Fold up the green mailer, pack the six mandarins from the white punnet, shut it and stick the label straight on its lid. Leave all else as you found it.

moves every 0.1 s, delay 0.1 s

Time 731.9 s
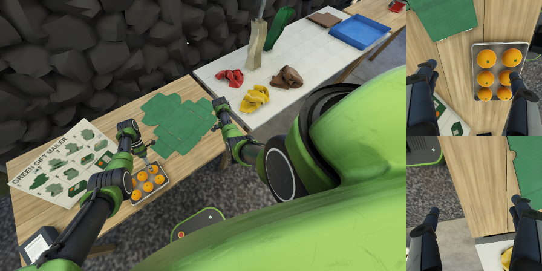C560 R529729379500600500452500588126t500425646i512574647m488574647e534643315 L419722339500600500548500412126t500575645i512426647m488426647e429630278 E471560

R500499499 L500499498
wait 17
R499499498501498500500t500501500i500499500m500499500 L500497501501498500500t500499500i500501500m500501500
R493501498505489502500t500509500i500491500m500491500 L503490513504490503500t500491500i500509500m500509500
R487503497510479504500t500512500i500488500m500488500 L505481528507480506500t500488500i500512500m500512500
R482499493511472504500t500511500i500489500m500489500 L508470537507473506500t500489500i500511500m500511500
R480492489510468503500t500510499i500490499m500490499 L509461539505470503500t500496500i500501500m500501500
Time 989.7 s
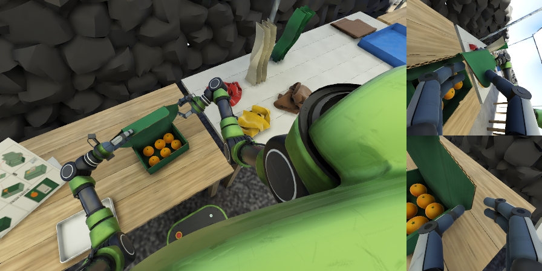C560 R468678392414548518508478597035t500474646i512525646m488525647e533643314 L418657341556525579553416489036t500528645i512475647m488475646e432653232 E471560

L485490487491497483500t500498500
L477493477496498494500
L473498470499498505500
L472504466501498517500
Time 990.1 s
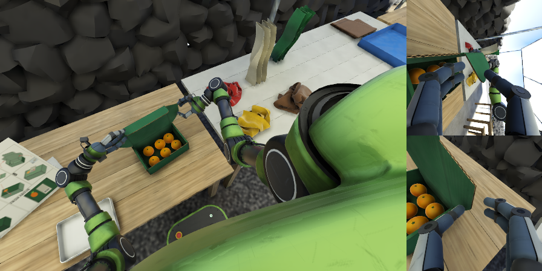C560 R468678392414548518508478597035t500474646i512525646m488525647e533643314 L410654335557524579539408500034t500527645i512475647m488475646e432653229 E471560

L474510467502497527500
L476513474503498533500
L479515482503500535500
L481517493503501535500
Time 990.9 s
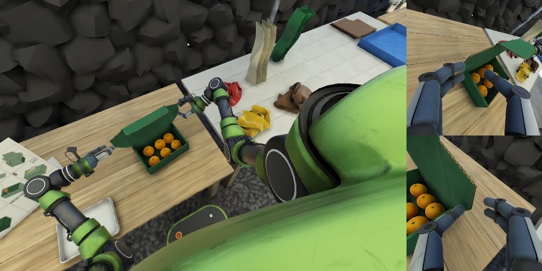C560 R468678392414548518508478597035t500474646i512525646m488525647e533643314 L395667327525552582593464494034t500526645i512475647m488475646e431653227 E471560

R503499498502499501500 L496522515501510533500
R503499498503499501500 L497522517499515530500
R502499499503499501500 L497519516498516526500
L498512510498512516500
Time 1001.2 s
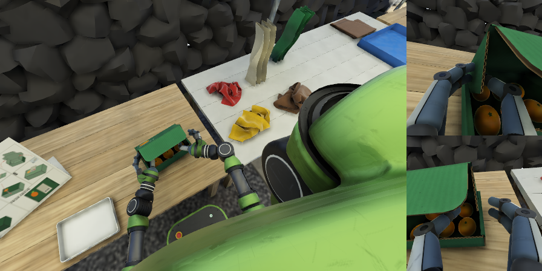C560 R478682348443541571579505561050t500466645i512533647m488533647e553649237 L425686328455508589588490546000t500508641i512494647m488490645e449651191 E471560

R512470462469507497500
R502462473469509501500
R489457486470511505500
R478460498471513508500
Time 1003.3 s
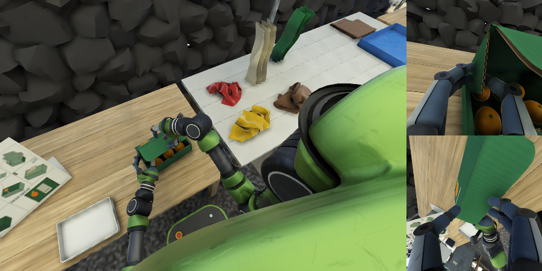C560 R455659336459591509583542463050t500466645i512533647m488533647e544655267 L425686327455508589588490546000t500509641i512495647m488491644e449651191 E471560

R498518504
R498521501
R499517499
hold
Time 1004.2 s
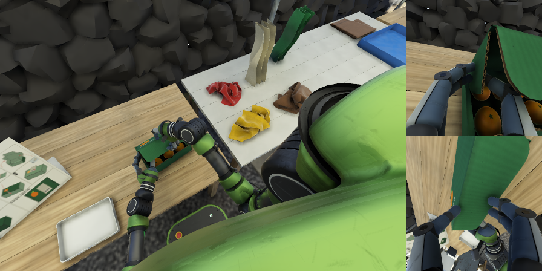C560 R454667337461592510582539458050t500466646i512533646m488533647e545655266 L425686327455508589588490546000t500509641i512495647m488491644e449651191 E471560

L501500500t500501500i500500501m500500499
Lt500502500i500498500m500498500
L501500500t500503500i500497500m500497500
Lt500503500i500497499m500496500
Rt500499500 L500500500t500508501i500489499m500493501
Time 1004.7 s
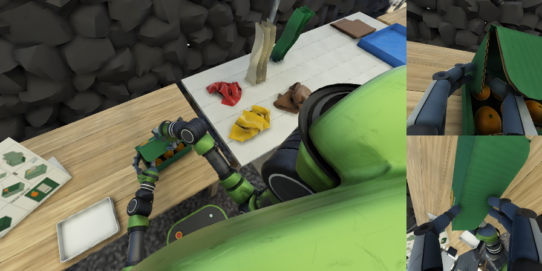C560 R454667337461592510582539458050t500466646i512533646m488533647e545655266 L425686327455508589588490546004t500512642i512492647m488489644e449651191 E471560

Lt500508503i500485500m500493502
Li500488500m500494502
Ri500501501 Lt500504502i500494500m500495502
Lt500502501
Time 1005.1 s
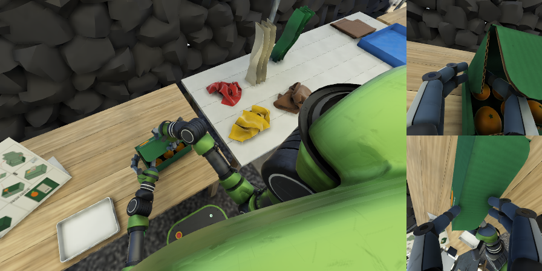C560 R454667337461592510582539458050t500466645i512533646m488533647e545655266 L425686327455508589588490546023t500520645i512479647m488481646e449651191 E471560

hold
L501500499
L502499497
Ri500501500 L503499495t500501500
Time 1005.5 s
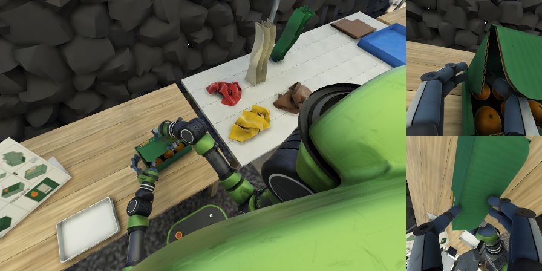C560 R454667337461592510582539458050t500466645i512533647m488533647e545655266 L425686327455508589588490546025t500521645i512479646m488480647e449651191 E471560

L506498487
L511498477
L516497468
L518496463
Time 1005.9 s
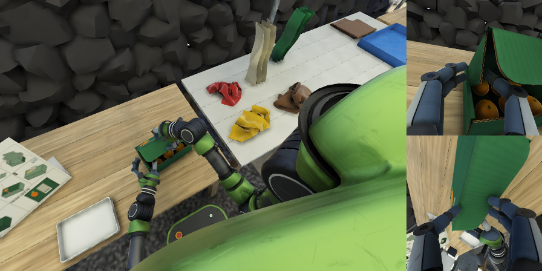C560 R454667337461592510582539458050t500466645i512533647m488533647e545655266 L429685320455509589588490546025t500522645i512479646m488480647e449649184 E471560

L510496462503501501500
L497498462507503501500
L483499467511505502500
L474500474513507501500
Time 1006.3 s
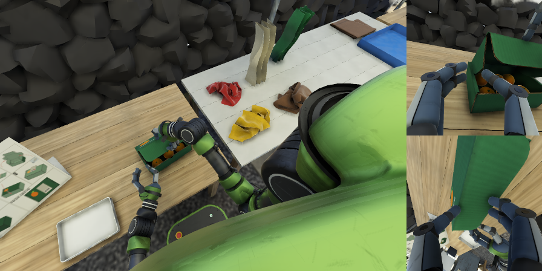C560 R454667337461592510582539458050t500466645i512534647m488533647e545655266 L430684309457504590589489544026t500522645i512479646m488480647e450645176 E471560

Ri500500499 L470501482512508500500
L468501504507510493500
L467499528500513485500
Ri500499500 L463495546493516480500
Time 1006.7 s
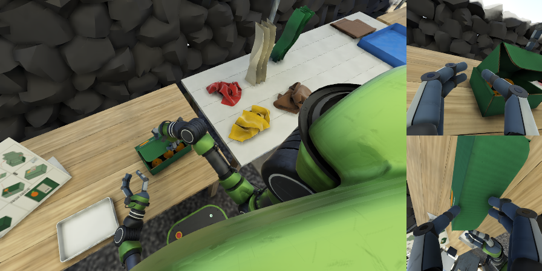C560 R454667337461592510582539458051t500465645i512533646m488533647e545655266 L418684307468495595593478530026t500522645i512479646m488480647e465648190 E471560

L461493552488517478500
L462492554483518479500
L466493557480519480500
L474497559476519483500
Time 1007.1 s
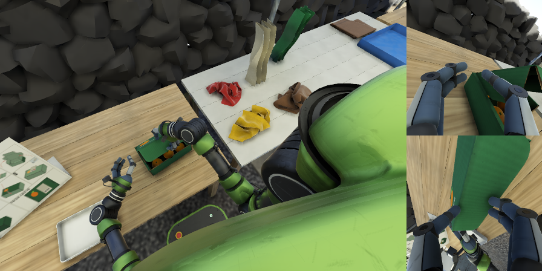C560 R454667337461592510582539458051t500466645i512534646m488533647e545655266 L407682324488515598590460517026t500522645i512479646m488480647e456654204 E471560

L482503560473518485500
L494509559471516486500
Ri500498501 L504515557470514486500
L514523548469511487500
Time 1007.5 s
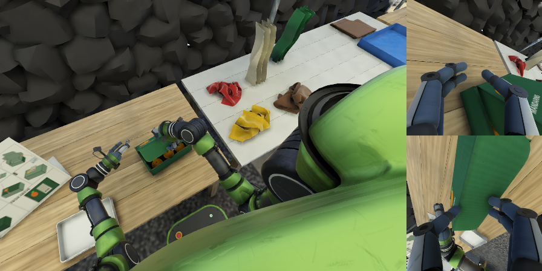C560 R455667337461592510582539458051t500466645i512534646m488533647e545655265 L402685345515545588584448513026t500522645i512479646m488480647e436654226 E471560

L521531537469508488500
L527541525469505488500
Rt500499501 L529546516471503489500
L522535508479501492500
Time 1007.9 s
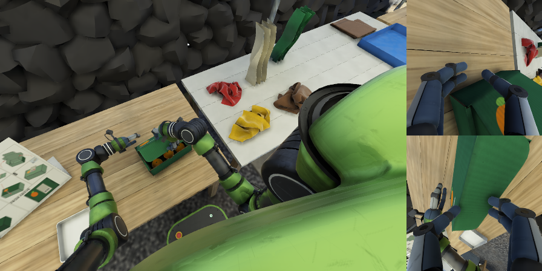C560 R455667337461592510582539458050t500466645i512533647m488533647e545655265 L411700358533573560576442528026t500522645i512479646m488480647e424647249 E471560

hold
L503504499
Ri500498499
hold
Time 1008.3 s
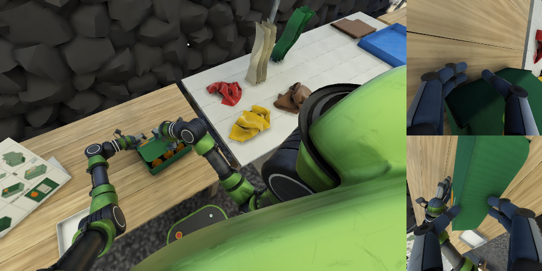C560 R455667337461592510582539458050t500466646i512533647m488533647e545655265 L414705358536577553574442533026t500522645i512479646m488480647e423645253 E471560

R500502500500500501500i500499499 L500499500499500501500
R500504500504501507500t500500501 L503498498494502503500
R500507500507501513500t500501500 L506495495488504506500
R499510502507501512500t500499500 L509493492483506509500
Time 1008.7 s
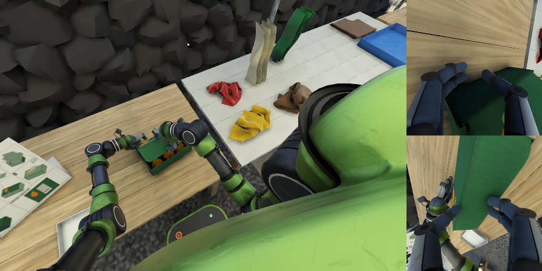C560 R454667337455588514579547460049t500466646i512532646m488533647e549655261 L415705358535581547577447535026t500522645i512479646m488480647e424645253 E471560

R496513505505501507500t500499500 L510493491482506510500
R494516508t500499500i500500501 L507495494486504507500
R493518508 L502498497
R495518506500500498500
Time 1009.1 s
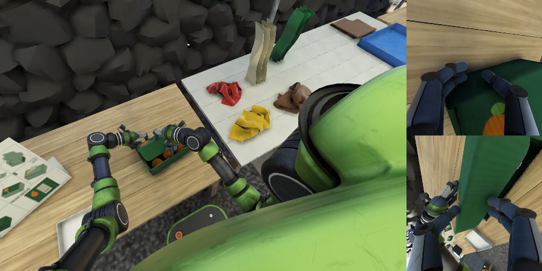C560 R453671339449584518575553461051t500465646i512532646m488533647e550654259 L417703355529591530583461539026t500522645i512479646m488480647e424645255 E471560

R497518502499500497500
R499518499499499495500t500502499 L501499498
R500519498498499495500
R501519498497500496500
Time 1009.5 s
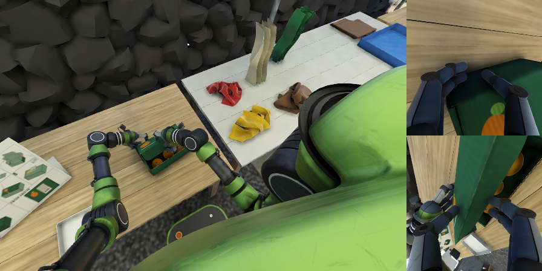C560 R452678340454587516578549461052t500465645i512534647m488533647e549654261 L417703355529591529583461539026t500522645i512479646m488480647e425644256 E471560

R503520497495502497500t500503500
R504519496493503496500i500499499
R505518495492503494500i500498499
R504513496493502495500t500502500i500498499m500499500
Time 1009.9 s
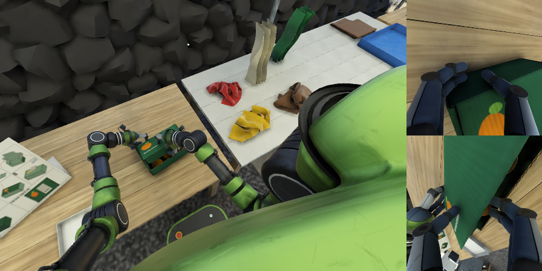C560 R453685338458590511579542455053t500465645i512537647m488533647e549655262 L417703355529591529583461539026t500522645i512479646m488480647e425644256 E471560

R503507498t500505499i500492499m500495499
hold
hold
hold
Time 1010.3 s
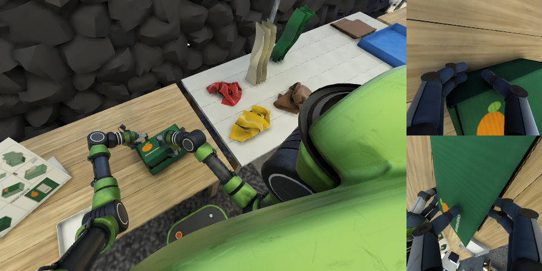C560 R454686337460591508579539453051t500465645i512537647m488529646e548655262 L417703355529591529583461539026t500522645i512479646m488480647e425644256 E471560

R502502498496496487500t500503500i500495499
R504502496491493475500t500501500i500499500m500501500
R506505495487491468500t500499500i500502500m500502500
R507509493486491468500t500498500i500503500m500504500
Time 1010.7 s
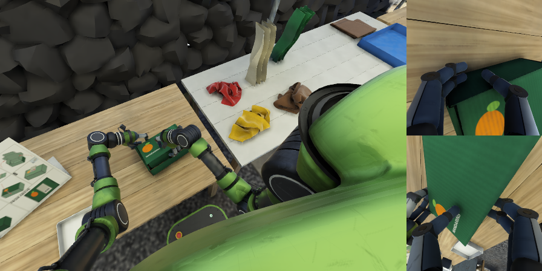C560 R455687336481598498588516456054t500463645i512539647m488529646e541655270 L417703355529591529583461539026t500522645i512479646m488480647e425644255 E471560

R506514493489493475500t500499500i500502500m500504500
R504515494493496484500
R503511496496498492500i500499500m500502500
hold
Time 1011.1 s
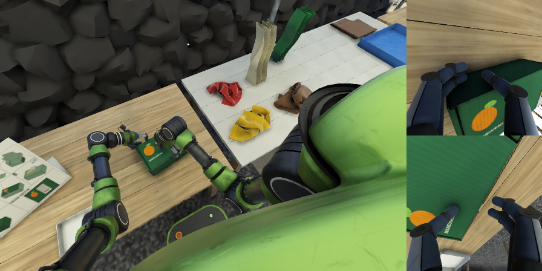C560 R457692334505599487592491461058t500461645i512540647m488533646e533654277 L417703355529591529583461539026t500522645i512479646m488480647e425645255 E471560

hold
hold
hold
E507499
E528496
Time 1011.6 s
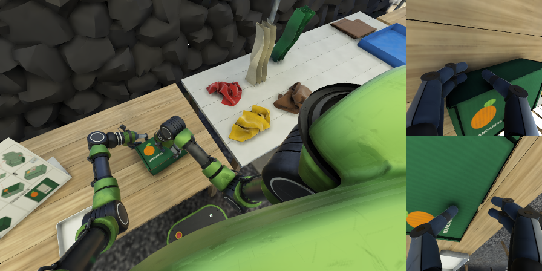C560 R457692334505599487592490462058t500461645i512539647m488533646e532654278 L417703355529591529583461539026t500522645i512479646m488480647e425644255 E471560

E560492
E594487
E621484
E637481
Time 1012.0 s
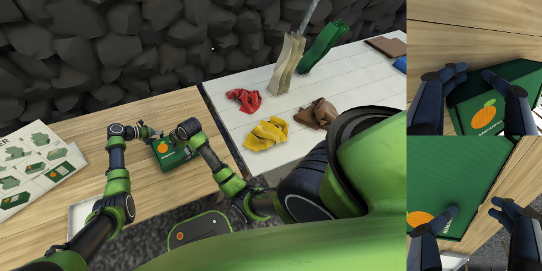C558 R485693341502599486578490439058t500461645i512539647m488533646e543655266 L453704371536591521591461516026t500522645i512479646m488480647e434645273 E487558

E641481
E631482
E609485
E577490
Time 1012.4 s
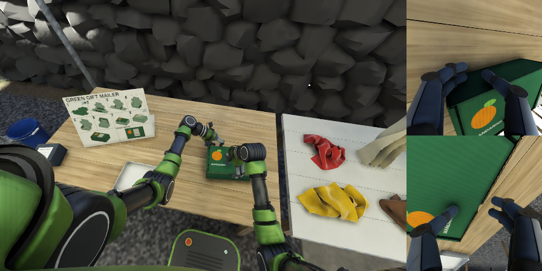C554 R542694332494599487537490408058t500461645i512539647m488533646e555656238 L528705375541591500586461468026t500522645i512479646m488480647e463646299 E517554

hold
hold
hold
Rt500501501
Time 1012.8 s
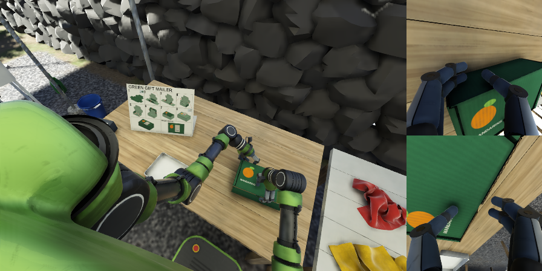C552 R567695317491599489512490401058t500461645i512539647m488533646e555657223 L565706361540591489575461447026t500522645i512479646m488480647e482647305 E532552

hold
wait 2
R501488500t500501500 L495493510503501499500
R504474502499500499500 L488486521506502499500
R516461507499499497500m500504501 L475477527510503498500
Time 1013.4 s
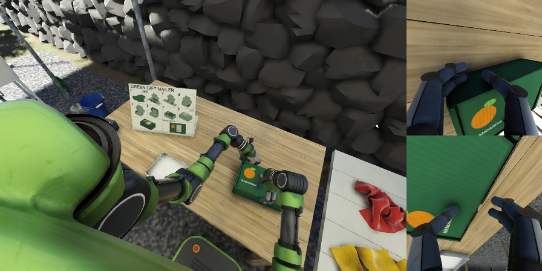C552 R567693316491599488512490401057t500462645i512539647m488533646e555657224 L565705363540591491574462445026t500522645i512479646m488480647e482647307 E532552

R528458511499498495500t500499500 L462472525513503499500
R539458513499497493500 L451473520516504499500
R543458513499498492500m500502500 L445477516518504500500
R545458512498499492500 L441482514519503501500
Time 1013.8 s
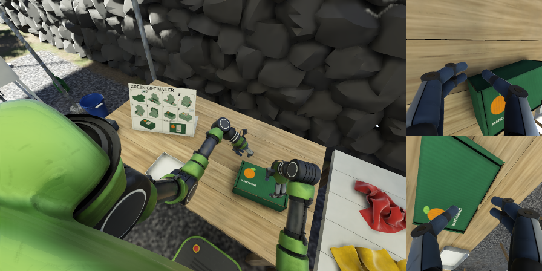C552 R576680319496599487513488402059t500461645i512539647m488537647e558655232 L553696371542591502572468438026t500522645i512479646m488480647e477649304 E532552

R545458512498499492500 L440485513519502501500
R545458512498499492500 L440487512519501502500
R545458512498499492500 L440488512519501502500
R545458512498500492500 L439488511519501502500
